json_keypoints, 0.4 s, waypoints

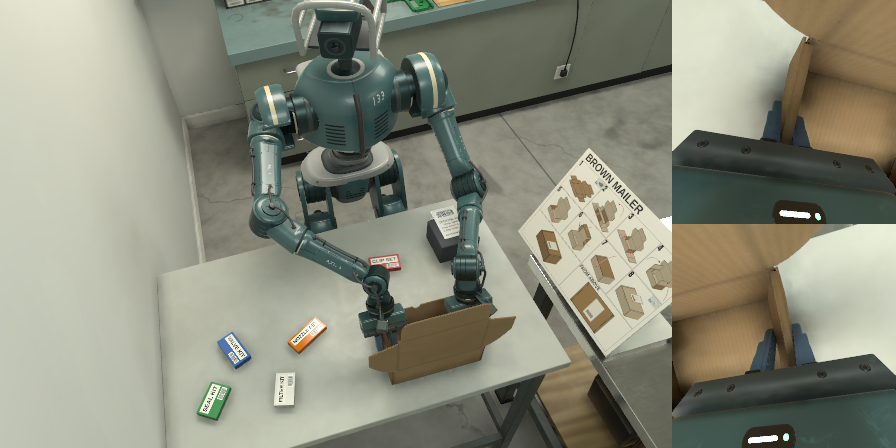R 624 -82 47, 47 -1 -88, -1 -100 1, 24. L 628 141 26, 38 -1 -93, -1 -100 0, 9. Base. Camera 1217 -277 1284, -64 11 -76, 25 96 -8
{"right": {"points": [567.4, -80.5, 152.9, 623.7, -60.4, 46.6, 623.5, -104.0, 47.2]}, "left": {"points": [582.8, 141.7, 137.2, 627.8, 126.5, 26.1, 628.0, 155.4, 26.0]}, "base": [0.0, 0.0, 0.000]}

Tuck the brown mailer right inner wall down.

{"right": {"points": [571.2, -88.8, 144.0, 627.5, -76.4, 37.9, 627.3, -103.4, 38.1]}, "left": {"points": [583.5, 145.6, 113.9, 626.8, 134.3, 2.1, 626.9, 154.5, 1.9]}, "base": [0.1, -0.1, 0.000]}
